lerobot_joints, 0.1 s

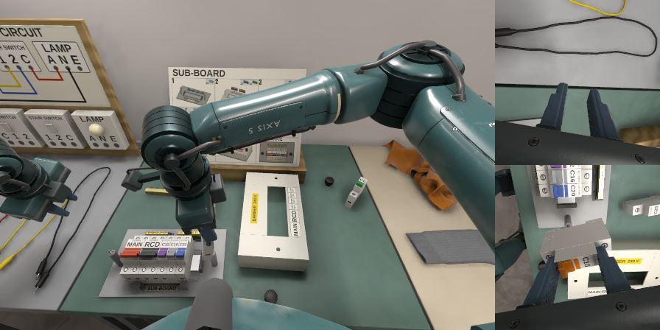R joints 98 7 -97 105 -88 89 4, 354 32 176, 8 -10 -99, 99 8 8, 46. L joints 93 71 -105 111 -113 68 -57, 476 363 123, 34 11 -94, 92 -24 30, 27. Torso joints 457. Base. Head -7 43. Camera 112 -10 540, 73 -9 -68, -13 -99 0
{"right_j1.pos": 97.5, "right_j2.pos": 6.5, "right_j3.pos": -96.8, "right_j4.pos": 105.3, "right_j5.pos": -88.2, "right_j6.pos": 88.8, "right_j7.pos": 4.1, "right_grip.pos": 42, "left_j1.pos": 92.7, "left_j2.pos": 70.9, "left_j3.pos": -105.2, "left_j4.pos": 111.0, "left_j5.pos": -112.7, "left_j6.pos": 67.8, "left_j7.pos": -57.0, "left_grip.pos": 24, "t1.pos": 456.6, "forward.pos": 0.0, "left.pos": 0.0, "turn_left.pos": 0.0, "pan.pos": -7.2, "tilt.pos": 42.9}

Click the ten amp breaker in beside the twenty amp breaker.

{"right_j1.pos": 94.0, "right_j2.pos": -5.2, "right_j3.pos": -100.4, "right_j4.pos": 89.6, "right_j5.pos": -84.2, "right_j6.pos": 93.2, "right_j7.pos": 9.7, "right_grip.pos": 33, "left_j1.pos": 92.7, "left_j2.pos": 70.8, "left_j3.pos": -105.1, "left_j4.pos": 111.0, "left_j5.pos": -112.7, "left_j6.pos": 67.9, "left_j7.pos": -56.9, "left_grip.pos": 24, "t1.pos": 456.6, "forward.pos": 0.0, "left.pos": 0.0, "turn_left.pos": 0.0, "pan.pos": -7.3, "tilt.pos": 42.9}
